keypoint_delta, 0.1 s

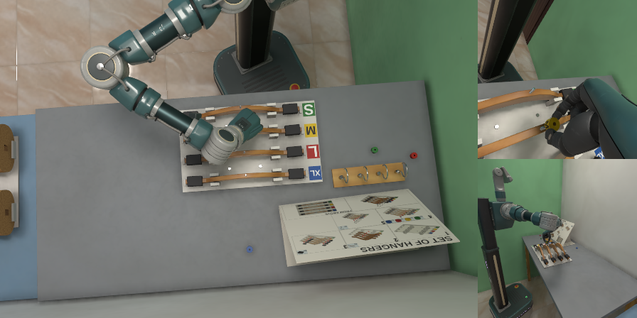R 6 1192 254, 1 100 0, 65 0 76, 6, tips 15 32 124, 16 61 125, 7 45 62, -10 43 56, -22 42 51. Base. Camera 2119, 0 99 13, 100 1 0

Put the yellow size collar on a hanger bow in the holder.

R500506501504499504497499495t501510497i502491497r500500500l500500500 B500500500
